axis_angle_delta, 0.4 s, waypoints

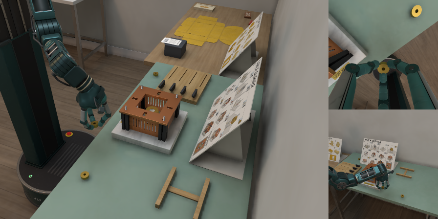R 485 -298 101, 0 0 -100, -93 -36 0, 21, tips 0 -19 152, 16 9 153, -17 10 152. Base. Camera 933 -936 768, -23 75 -62, 94 33 5

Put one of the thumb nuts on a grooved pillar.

position: 5.7 5.8 6.6; rotation: 0.00 0.01 1.00 36.1; gripper: 0.6; thumb: 0.0 1.0 -0.5; index: -1.7 -0.9 -0.9; middle: 1.7 -0.9 -0.9
base: 0.0 0.0 0.0
